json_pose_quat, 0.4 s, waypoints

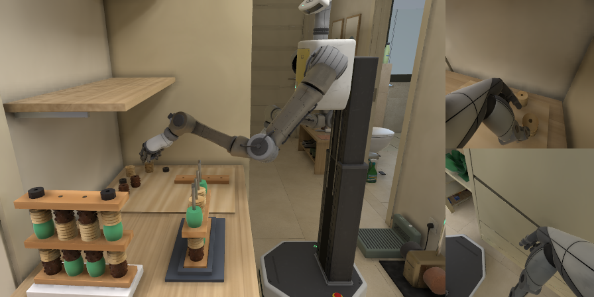R 222 -247 842, -38 0 -93, 93 2 -38, 104, tips 9 -10 133, 25 112 135, 7 113 135, -11 113 131. L 784 145 959, 31 -45 -84, -79 -61 4, 25, tips 14 -22 134, 17 -79 136, 7 -47 80, -11 -44 71. Base. Camera 446 1361 1400, 2 -95 -31, -100 -2 -1
{"right": {"position": [0.222, -0.247, 0.842], "rotation": [0.136, -0.688, -0.700, 0.136], "gripper": 0.104, "thumb": [0.009, -0.010, 0.133], "index": [0.025, 0.112, 0.135], "middle": [0.007, 0.113, 0.135], "ring": [-0.011, 0.113, 0.131]}, "left": {"position": [0.784, 0.145, 0.959], "rotation": [0.141, 0.862, -0.421, 0.247], "gripper": 0.025, "thumb": [0.014, -0.022, 0.134], "index": [0.017, -0.079, 0.136], "middle": [0.007, -0.047, 0.080], "ring": [-0.011, -0.044, 0.071]}, "base": [0.000, 0.000, 0.000]}

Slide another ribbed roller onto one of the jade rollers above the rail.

{"right": {"position": [0.223, -0.247, 0.842], "rotation": [0.135, -0.688, -0.700, 0.136]}, "left": {"position": [0.796, 0.126, 0.925], "rotation": [0.138, 0.861, -0.422, 0.248], "gripper": 0.029, "thumb": [0.014, -0.020, 0.134], "index": [0.017, -0.082, 0.135]}}
